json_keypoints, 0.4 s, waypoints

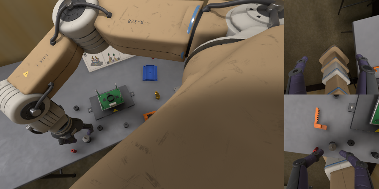R 325 -12 73, 0 0 -100, -40 -92 0, 42, tips 0 -30 146, 0 29 147. L 301 396 216, 0 0 -100, 75 -66 0, 126, tips 0 75 146, 0 -74 147. Base. Head -54 60. Camera 59 -51 619, 29 -41 -87, -81 -59 0
{"right": {"points": [324.4, -11.6, 193.0, 337.0, 16.8, 73.0, 312.4, -40.0, 72.9], "thumb": [0.0, -29.5, 146.0], "index": [0.0, 29.0, 146.7]}, "left": {"points": [301.3, 395.4, 336.3, 356.2, 347.7, 216.1, 245.9, 443.6, 216.5], "thumb": [0.0, 74.6, 146.0], "index": [0.0, -74.0, 146.6]}, "base": [0.0, 0.0, 0.000], "head": [-0.943, 1.046]}

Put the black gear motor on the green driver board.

{"right": {"points": [323.4, -11.4, 149.6, 335.8, 16.7, 29.6, 310.9, -40.0, 29.7], "thumb": [0.0, -29.7, 146.0], "index": [0.0, 28.9, 146.8]}, "left": {"points": [301.3, 395.3, 336.3, 356.1, 347.8, 216.0, 245.9, 443.7, 216.6]}, "base": [0.2, 0.1, 0.000], "head": [-0.940, 1.045]}
